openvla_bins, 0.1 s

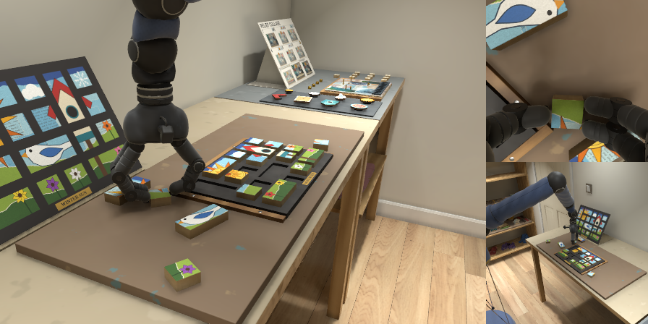R -155 61 789, -3 93 37, -94 10 -33, 36, tips 0 -30 158, 15 29 160, -15 29 161. Base. Camera 1190, 3 -93 -38

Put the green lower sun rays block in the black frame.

128 128 128 128 128 128 44 128 128 128 128 128 128 128 128 128 128 128 128
